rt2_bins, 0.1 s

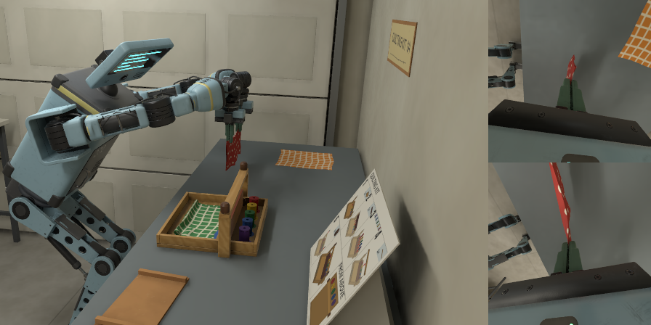R 612 38 171, 0 1 -100, 100 -6 0, 2. L 626 213 171, -1 1 -100, 100 -6 -1, 2. Base. Camera 855 -1682 662, -10 94 -32, 99 12 3

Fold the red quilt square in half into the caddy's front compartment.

0 128 128 128 128 128 128 251 128 128 128 128 128 128 252 127 114 128
